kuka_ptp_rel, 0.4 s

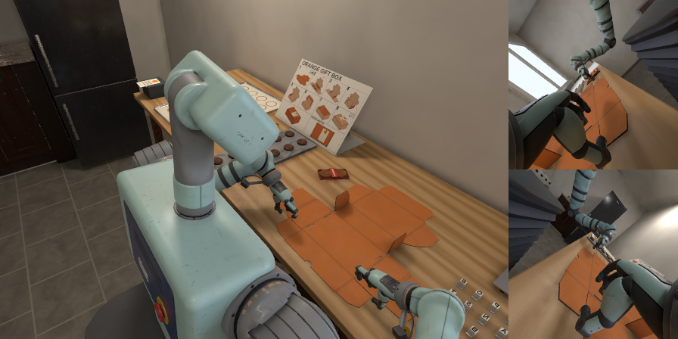R joints 15 37 -8 114 116 -93 -27, 379 -157 33, 4 35 -94, 8 93 35, 30, tips 12 10 91, 13 69 91, 5 37 63. L joints 15 31 -5 113 115 -100 -24, 380 152 33, 3 -35 -94, -8 93 -35, 31, tips 12 -10 91, 13 -69 91, 5 -37 63. Torso joints 261. Base. Camera -104 -369 757, 45 66 -61, 82 -57 0

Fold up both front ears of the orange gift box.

R: PTP_REL {A1 -0.53, A2 -0.14, A3 0.00, A4 0.36, A5 -0.33, A6 0.18, A7 -0.27}
R: GRIP(30.4)
L: PTP_REL {A1 -0.52, A2 -0.06, A3 0.07, A4 0.41, A5 -0.17, A6 0.09, A7 -0.21}
L: GRIP(30.5)
